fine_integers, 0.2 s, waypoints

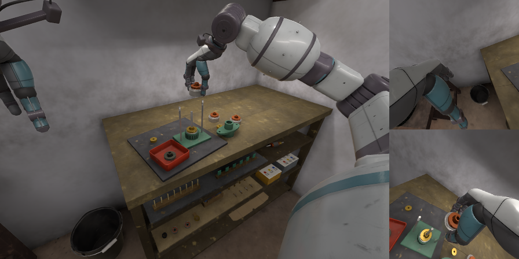R 629 -595 234, 2 -1 -100, 96 -28 3, 50, tips 22 21 153, 35 92 154, 9 90 154. L 721 -109 283, 0 0 -100, -100 0 0, 119, tips 22 14 152, 30 -130 154, 6 -130 154. Camera 233 -71 449, 52 -67 -53, -79 -61 0
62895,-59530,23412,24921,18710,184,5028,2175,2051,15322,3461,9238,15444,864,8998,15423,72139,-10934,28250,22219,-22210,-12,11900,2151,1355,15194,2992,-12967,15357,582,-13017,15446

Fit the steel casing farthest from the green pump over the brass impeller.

62653,-56783,21995,24974,18781,212,3565,2463,5792,14321,3189,7148,14946,814,7149,14777,72133,-10941,28250,22218,-22211,1,11900,2151,1355,15194,2992,-12967,15357,582,-13017,15446
